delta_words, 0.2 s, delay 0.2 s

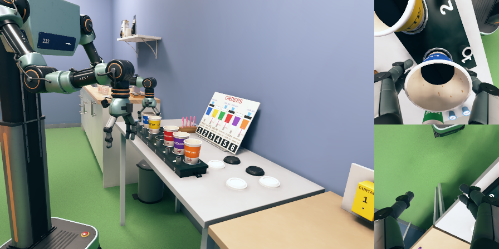R -212 276 823, 0 100 0, 42 0 91, 91, tips 0 -55 145, 12 53 147, -12 53 146. L -216 375 1526, 0 100 0, -100 0 7, 91, tips 0 55 146, 12 -53 146, -12 -53 146. Base. Camera 459, 2 24 97, 100 -7 0

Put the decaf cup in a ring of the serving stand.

R right 0 tipaway 0 open 1t500499500i500500500m500500500 L up 22 away 1 open 1t500501500i500499500m500499500 B500500500
